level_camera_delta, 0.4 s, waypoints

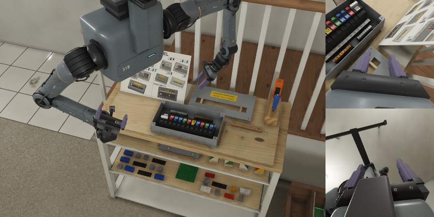R -225 1044 977, 24 -92 -30, 93 31 -19, 94. L 173 1465 1604, -62 77 -15, -21 2 98, 52. Base. Camera 1625, -2 72 69, 100 3 0

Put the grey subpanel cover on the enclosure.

R500500500 L557537457492525462514 B500500500
